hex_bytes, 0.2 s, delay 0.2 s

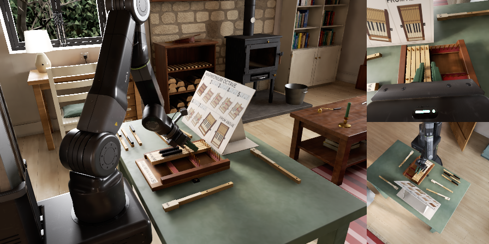R 26 523 972, 64 71 30, 42 0 -91, 17. Base. Camera 581, -1 39 92, 100 3 0

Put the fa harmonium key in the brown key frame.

8687FE7897F37FF805D85800800800
